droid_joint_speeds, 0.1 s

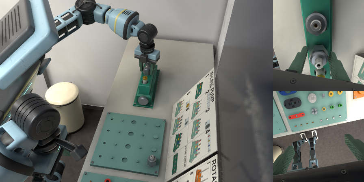R joints 152 52 -88 103 -61 113 -123, 423 -280 378, 0 0 -100, 0 -100 0, 110. L joints 140 59 -121 84 102 -80 93, 544 447 127, 0 1 -100, 95 -30 0, 46. Torso joints 403. Base. Camera 675 -589 982, -13 71 -69, 99 17 -1

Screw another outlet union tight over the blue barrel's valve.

[0.00, -0.01, 0.00, 0.00, 0.00, 0.00, 0.01, 0.00, -0.04, 0.03, 0.06, -0.01, -0.01, -0.01, 1.98, 0.59, 0.001, 0.000, 0.000, 0.00]
